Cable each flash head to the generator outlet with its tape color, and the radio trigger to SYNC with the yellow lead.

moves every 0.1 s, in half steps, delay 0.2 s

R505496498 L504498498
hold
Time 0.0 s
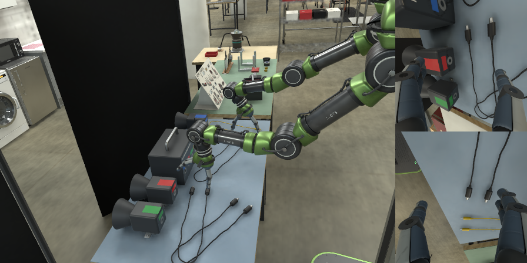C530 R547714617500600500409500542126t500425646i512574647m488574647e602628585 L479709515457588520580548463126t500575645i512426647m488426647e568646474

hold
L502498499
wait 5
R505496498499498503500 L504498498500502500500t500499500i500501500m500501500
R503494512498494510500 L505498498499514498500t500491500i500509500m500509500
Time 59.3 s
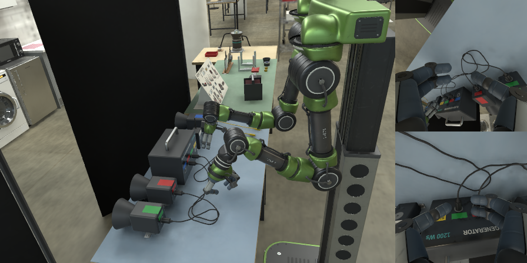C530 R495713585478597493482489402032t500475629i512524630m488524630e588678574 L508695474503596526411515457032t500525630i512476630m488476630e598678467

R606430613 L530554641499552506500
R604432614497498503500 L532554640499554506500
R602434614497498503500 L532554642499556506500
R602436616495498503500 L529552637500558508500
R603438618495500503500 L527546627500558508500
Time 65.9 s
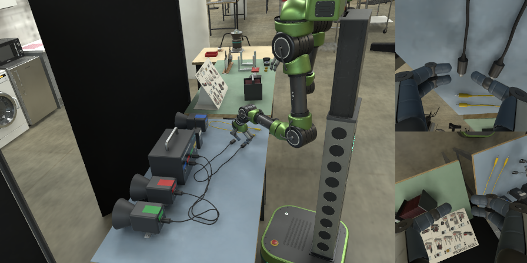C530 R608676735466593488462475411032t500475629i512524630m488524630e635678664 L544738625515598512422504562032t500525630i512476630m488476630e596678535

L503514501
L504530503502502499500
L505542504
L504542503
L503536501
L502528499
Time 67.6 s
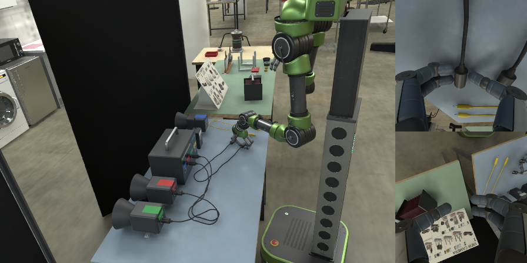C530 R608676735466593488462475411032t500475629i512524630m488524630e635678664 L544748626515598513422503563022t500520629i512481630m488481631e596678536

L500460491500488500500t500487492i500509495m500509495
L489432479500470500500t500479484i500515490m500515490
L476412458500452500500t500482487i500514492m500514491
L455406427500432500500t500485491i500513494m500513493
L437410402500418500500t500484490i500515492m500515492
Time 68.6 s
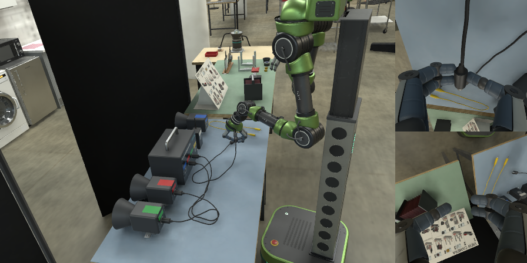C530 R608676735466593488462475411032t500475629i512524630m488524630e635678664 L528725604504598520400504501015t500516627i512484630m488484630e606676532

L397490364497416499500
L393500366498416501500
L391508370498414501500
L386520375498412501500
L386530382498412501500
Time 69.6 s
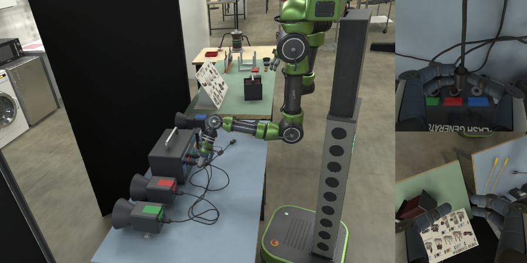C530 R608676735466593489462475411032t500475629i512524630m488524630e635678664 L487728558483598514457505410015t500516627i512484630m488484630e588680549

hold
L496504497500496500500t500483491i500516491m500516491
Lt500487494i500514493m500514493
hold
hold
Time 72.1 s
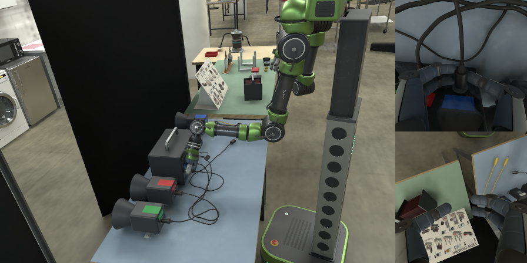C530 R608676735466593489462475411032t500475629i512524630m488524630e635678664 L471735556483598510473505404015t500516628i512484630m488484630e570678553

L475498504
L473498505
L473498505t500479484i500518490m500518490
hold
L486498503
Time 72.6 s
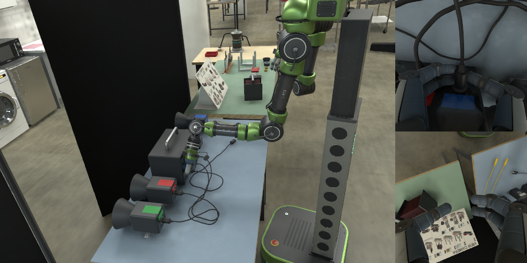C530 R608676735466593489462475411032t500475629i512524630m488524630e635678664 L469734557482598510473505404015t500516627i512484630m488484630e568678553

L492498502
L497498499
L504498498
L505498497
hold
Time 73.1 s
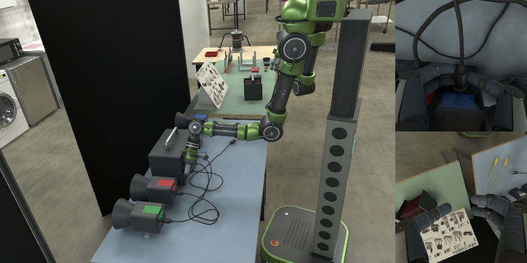C530 R608676735466593489462475411032t500475629i512524630m488524630e635678664 L469735557482598510473505404015t500516627i512484630m488484629e568678553

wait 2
Lt500482488i500515492m500516492
Lt500485491i500513494m500513494
Lt500492496i500507497m500507497
L502498499t500500499i500501500m500501500
Lt500501500i500499500m500499500
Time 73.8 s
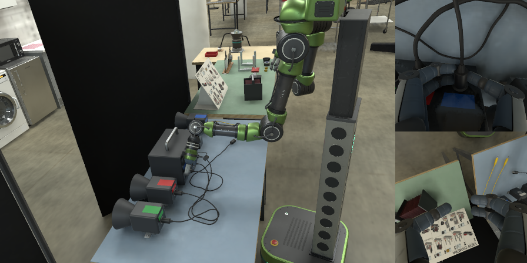C530 R608676735466593489462475411032t500475629i512524630m488524630e635678664 L469735557482598510473505404016t500516627i512484630m488484630e569678553

L500500500t500502500i500498500m500498500
L508486498500502500500t500503499i500497499m500497499
L518464495500504500500t500505500i500494500m500494500
L536436504500518500500t500506501m500494500
L556416520500538500500t500504502
L576414550500560500500
L590426581500576500500
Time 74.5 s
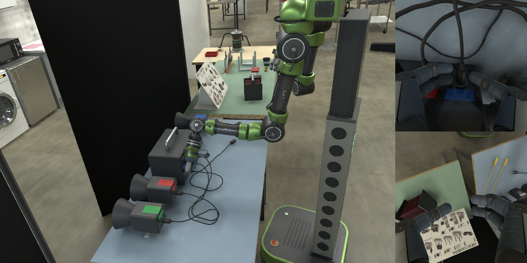C530 R608676735466593489462475411032t500475629i512524630m488524630e635678664 L472730556483598510470505405028t500523628i512478630m488478630e571679552

L597444607500584500500
L598464625500584500500
L597482632500584500500
L595496637502582499500
L593506641502580499500
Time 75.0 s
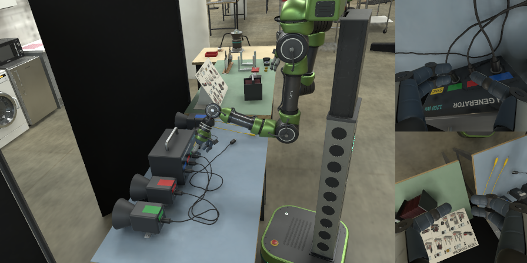C530 R608676735466593489462475411032t500475629i512524630m488524630e635678664 L489716573490598516428504431032t500525629i512476630m488476630e587680550

L591514642502580499500
L589522643502580499500
L586532642502580499500
L585542640502580499500
L583552640502582499500
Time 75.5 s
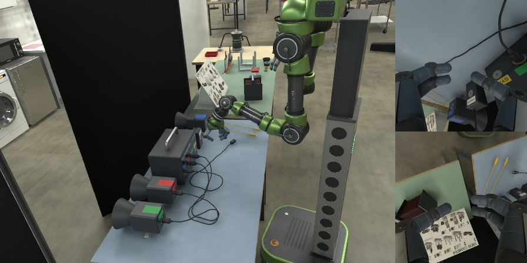C530 R608676735466593489462475411032t500475629i512524630m488524630e635678664 L510717605501598518401504487032t500525629i512476630m488476630e593680545

L575562630502580499500
L564570613504578498500
L550576587504570498500
L533574559504558500500
L520560534503542501500
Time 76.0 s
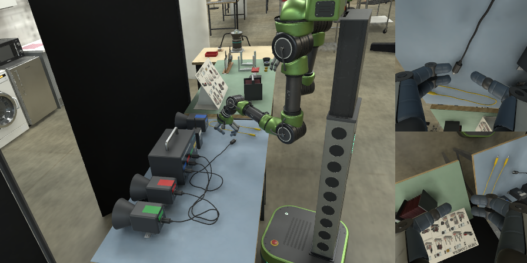C530 R608676735466593489462475411032t500475629i512524630m488524630e635678664 L524727629510598515407504537032t500525629i512476630m488476630e589680548

L508538516
L503516505502510499500
L502506499
hold
hold
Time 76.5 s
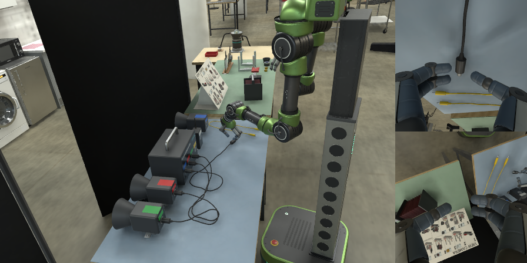C530 R608676735466593489462475411032t500475629i512524630m488524630e635678664 L529738637514598512422504562032t500525629i512476630m488476630e586680551

L505514497
L507530496
L509542495
L507542496
L504536498
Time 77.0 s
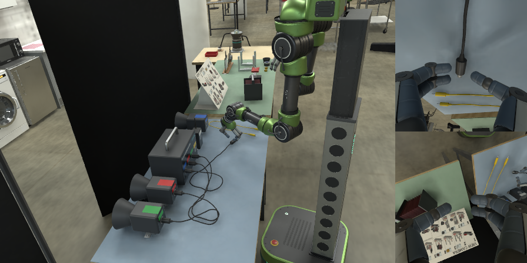C530 R608676735466593488462475411032t500475629i512524630m488524630e635678664 L529740637515598512422504562032t500525629i512476630m488476630e586680550

L502528499503502501500
hold
hold
L501502497500500500500
hold
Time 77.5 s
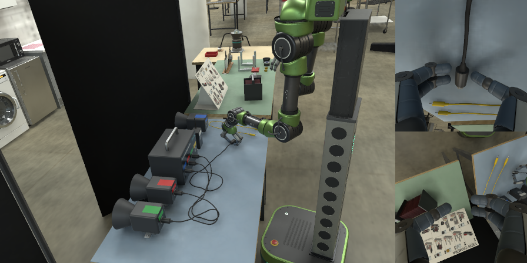C530 R608676735466593488462475411032t500475629i512524630m488524630e635678664 L530748638515598513422503563032t500524629i512476630m488476630e586680550

hold
Lt500497500i500504500m500504500
Lt500496500i500505500
Lm500505500
L503502496t500496500i500505500m500505500
Lt500496501i500505501
Lt500496501m500504500
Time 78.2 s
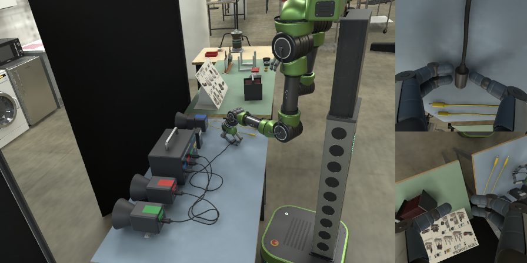C530 R608676735466593488462475411032t500475629i512524630m488524630e635678664 L530748638515598513422503563025t500521629i512480630m488479630e586680551

L501502497t500501501i500500501m500505500
Lt500496498i500503498m500503499
Lt500487491i500510494m500509495
Lt500479484i500517490m500515490
Lt500478484i500518490m500517490
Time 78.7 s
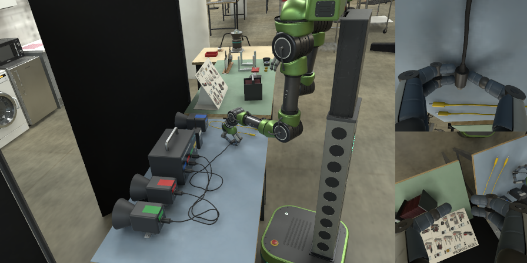C530 R608676735466593489462475411032t500475629i512524630m488524630e635678664 L530748637515598513422503563019t500519629i512483631m488483631e586680550

Lt500481487i500517491m500516491
Lt500485492i500515493m500514493
Lt500487494i500513494m500512494
L501496497
L502484499500494500500t500486493
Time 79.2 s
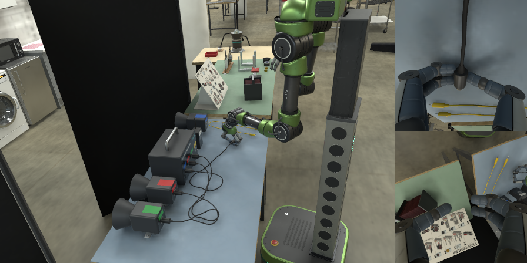C530 R608676735466593488462475411032t500475629i512524630m488524630e635678664 L530748637515598513422504563015t500516626i512484629m488484630e586680551

L500470500500486500500
L497456508498468496500
L493448517497452495500
L488448529496434493500
L483450541497422490500
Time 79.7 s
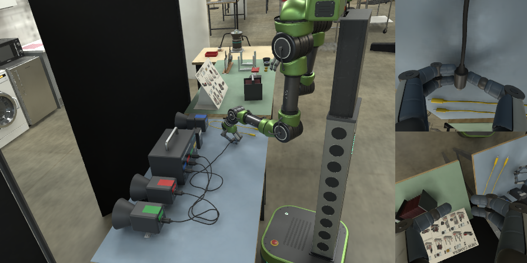C530 R608676735466593488462475411032t500475629i512524630m488524630e635678664 L530744638514598513418504557015t500516627i512484630m488484630e586680550

L477456551497414490500t500485491i500514493m500514493
L474462557499412489500t500483490i500516492m500515492
L470468559501410488500t500481487i500518490m500517490
L467472562502410490500t500480487m500518490
L466478563503412489500i500518490
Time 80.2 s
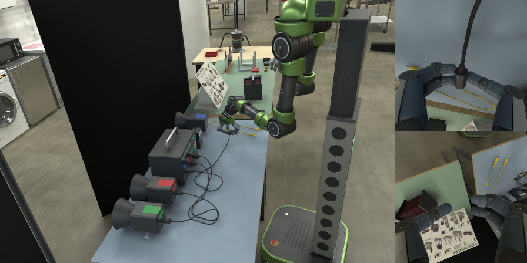C530 R608676735466593489462475411032t500475629i512524630m488524630e635678664 L526735646513597519401511507015t500516627i512484630m488484630e581679560

L466482563504412491500m500518489
L463488563506412490500t500482488m500517490
L459492560507412492500t500485492i500515493m500514492
L457498559507414492500t500487493i500513493m500513493
L456504555508414494500
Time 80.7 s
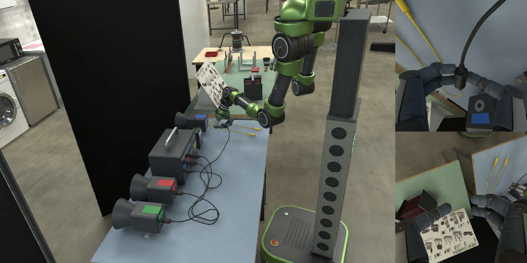C530 R608676735466593489462475411032t500475629i512524630m488524630e635678664 L519731660505596527417519448015t500516627i512484630m488484630e572674578

L457510547509422495500t500485491i500514492m500514492
L459514538510430497500t500486492i500514493
L465514523508446498500
L472514515506460499500
L483508507504476498500
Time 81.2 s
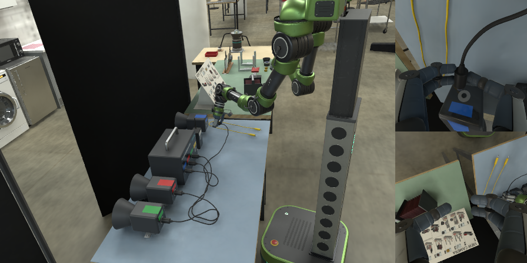C530 R608676735466593488462475411032t500475629i512524630m488524630e635678664 L509733672491594532464527411015t500516627i512484630m488484630e561664595

L492504502t500487493i500513493m500513493
hold
hold
hold
L492496497
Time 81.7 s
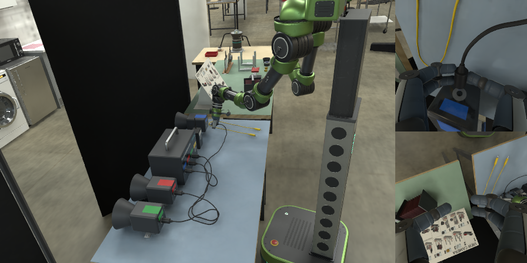C530 R608676735466593488462475411032t500475629i512524630m488524630e635678664 L506735674487594532477529407015t500516627i512484630m488484630e559662598

L483494498499502498500
L478494498
L481496499
L485498501
L485498501
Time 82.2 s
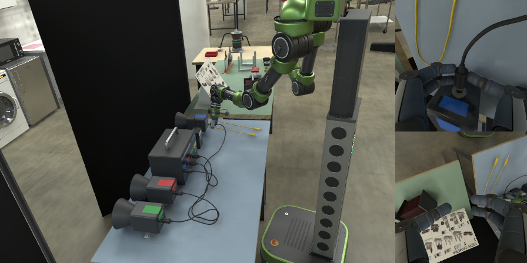C530 R608676735466593488462475411032t500475629i512524630m488524630e635678664 L503734674488594532476529407015t500516627i512484630m488484630e558661599

L485498501
L485498501
hold
Lt500486492i500514492m500514492
Lt500483490i500516491m500516490
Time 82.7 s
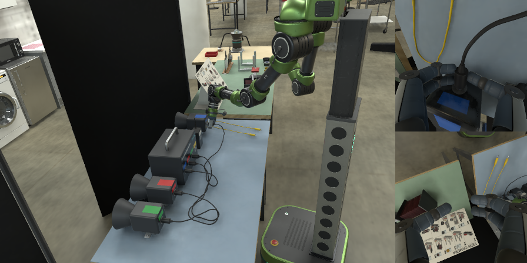C530 R608676735466593488462475411032t500475629i512524630m488524630e635678664 L500734674489594532476529407015t500516627i512484630m488484630e555658601

Lt500481488i500518489m500517489
Lt500480487m500518488
Lm500518489
L495496498
L488496499
L482498500
L479498502
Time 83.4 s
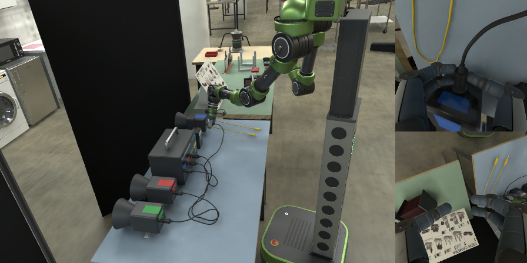C530 R608676735466593488462475411032t500475629i512524630m488524630e635678664 L499734675489594532476529407015t500516627i512484629m488484629e555657601

L477496503
L477496503
L479496502
hold
L487494500t500480485i500518490m500517491
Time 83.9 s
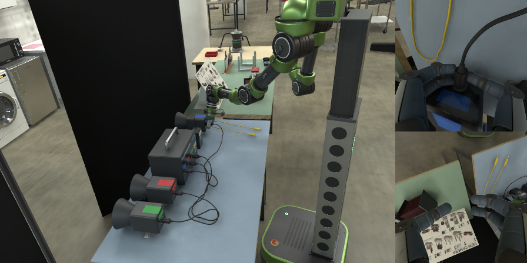C530 R608676735466593489462475411032t500475629i512524630m488524630e635678664 L498735675489594532476528407015t500516627i512484629m488484629e553655603

L493494499
L499494498
L504494495
L506494494
hold
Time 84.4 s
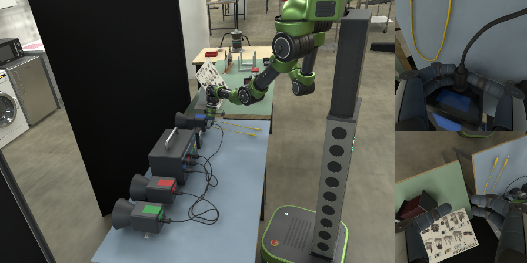C530 R608676735466593488462475411032t500475629i512524630m488524630e635678664 L498735675488594532476529407015t500516627i512484630m488484629e553656603

hold
hold
L503496496t500484490i500514493m500514493
Lt500494497i500505498m500505498
L501496497t500501500i500499500m500499500
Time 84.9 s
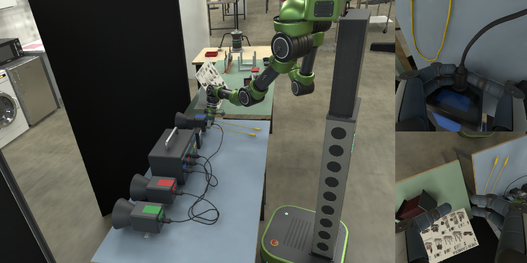C530 R607676735466593488462475411032t500475629i512524630m488524630e635678664 L498734675488594532476529407015t500516627i512484630m488484630e554657602

L504494495i500500499m500500499
L517476493500496500500t500501499i500499499m500499499
L531458490500490500500
L549444490497468499500
L562444490499446498500
L572454491510432502500t500501502i500499501m500499501
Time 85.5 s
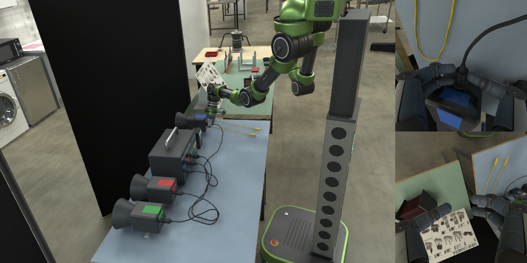C530 R608676735466593488462475411032t500475629i512524630m488524630e635678664 L500732674488594532478529407019t500518627i512483630m488482629e556659600

L576466489523426506500i500498501
L580478489534422505500t500502502m500499501
L585484489538418500500
L588490492536412490500t500501501
L588494495528410481500
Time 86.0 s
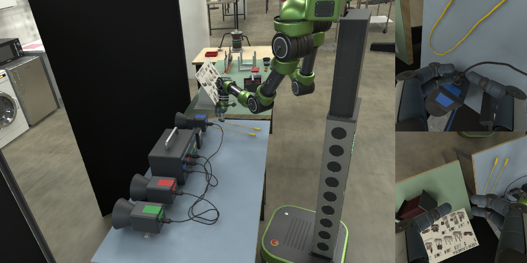C530 R608676735466593488462475411032t500475629i512524630m488524630e635678664 L514723673472591532519538409021t500519628i512481630m488481630e565666594

L587498497517408473500
L583502499507410467500
L580506498497414463500
L577508500487420462500
L572510500476428463500
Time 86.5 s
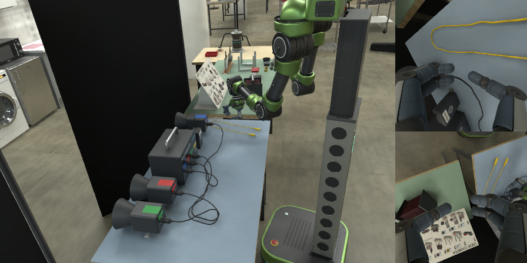C530 R608676735466593488462475411032t500475629i512524630m488524630e635678664 L531722673463589526572546447022t500520629i512481630m488481630e572671587

L569512502468432465500
L569516502468432469500
L571518501475426475500
L576524498488418481500
L578528497497408486500
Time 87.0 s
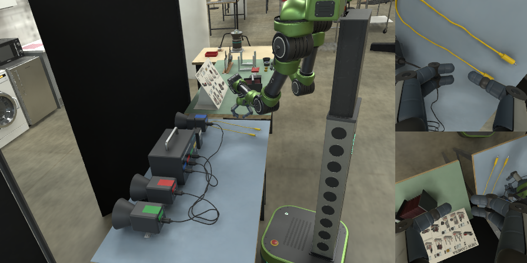C530 R608676735466593489462475411032t500475629i512524630m488524630e635678664 L547725673480598496597520489022t500520629i512481630m488481630e570666596

L577534496503404489500
L572538496507402492500
L562542497508408494500
L548542497509418495500
L532540497507432496500
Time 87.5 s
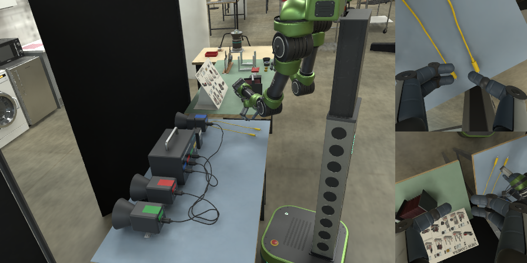C530 R608676735466593489462475411032t500475629i512524630m488524630e635678664 L562731673498599484587510549022t500520629i512481630m488481630e574670590

L520534496507446496500
L510522497505464497500
hold
hold
hold
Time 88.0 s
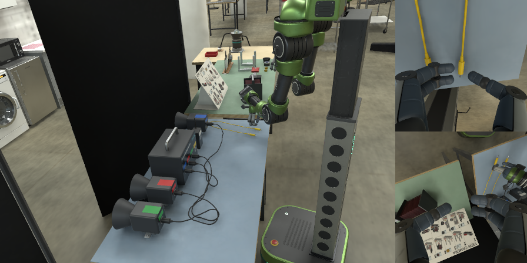C530 R608676735466593488462475411032t500475629i512524630m488524630e635678664 L569739673507599490554505584022t500520629i512481630m488481630e579674580

hold
L504514491499504503500
L507528487498506501500
L508540485500506500500
L505542488500504500500
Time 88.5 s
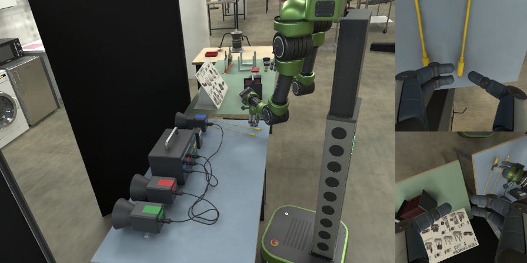C530 R608676735466593488462475411032t500475629i512524630m488524630e635678664 L570740672507599490553505585022t500520629i512481630m488481630e579674580

L503536492
L500528496
L501516497
hold
Lt500501501
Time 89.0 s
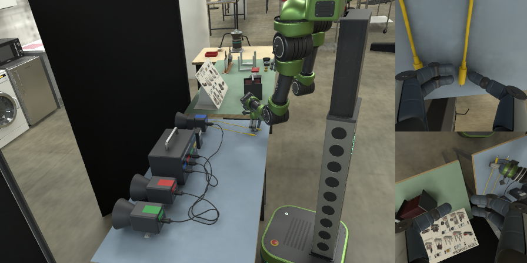C530 R608676735466593488462475411032t500475629i512524630m488524630e635678664 L570748671507599490555505583022t500520629i512481630m488481630e579674580

Lt500502501
hold
L500504496t500503502
L500506496t500497501i500505500m500504500
L500508496
Lm500505500
Lt500497501i500505500m500505500
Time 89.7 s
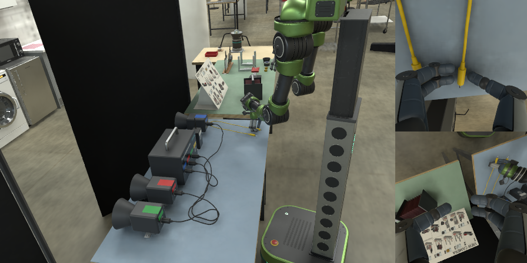C530 R608676735466593488462475411032t500475629i512524630m488524630e635678664 L571748671507599490555504583019t500518628i512482630m488483630e579674580

L499508494i500505500m500505500
Lt500497501m500505500
L499496494498504501500t500502502i500500501m500505500
L498476492498510501500t500496498i500504498m500504498
L494452489498524501500t500488492i500509494m500509494
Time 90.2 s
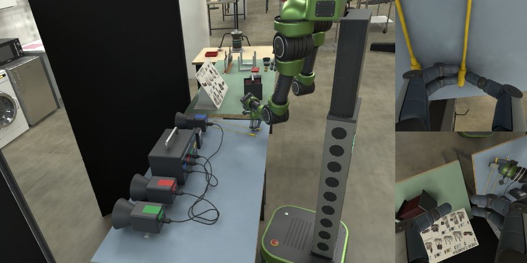C530 R608676735466593489462475411032t500475629i512524630m488524630e635678664 L571748672507599490555504583009t500514628i512488630m488489631e579674580

L486428487498544501500t500482486i500514491m500512491
L470418477498564501500t500484488
L454416468496582502500t500487492i500513493m500511493
L436424457497592504500t500487493i500515492m500513493
L426434449497598504500
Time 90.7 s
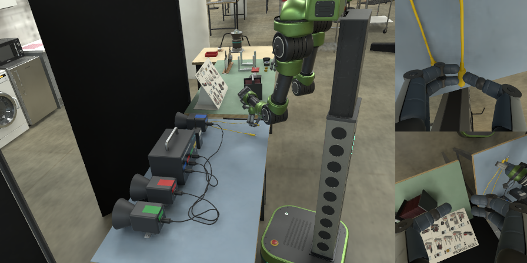C530 R608676735466593488462475411032t500475629i512524630m488524630e635678664 L567737669503599488575506566004t500511625i512489630m488490629e578674581

L422446446505592509500m500513492
L425458444517578516500t500486492i500515491
L430468444529566525500
L432476443537558532500
L431480446536558538500
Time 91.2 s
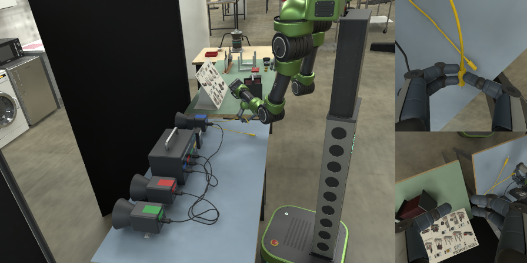C530 R608676735466593488462475411032t500475629i512524630m488524630e635678664 L552725660489599496599511510004t500511626i512489630m488491630e574673582

L429486447531562542500
L428490450522568547500
L427494452512572548500
L428496454501578549500
L427500455488582547500t500487492i500516489
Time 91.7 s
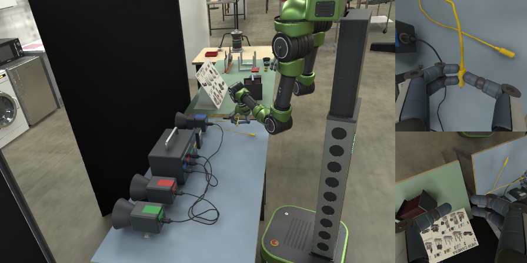C530 R608676735466593488462475411032t500475629i512524630m488524630e635678664 L537722650468591528588539473004t500511626i512489630m488491630e579678565

L427502455479586542500
L425506456469586536500
L422510460461586529500
L419516462456584519500
L416522465452578507500
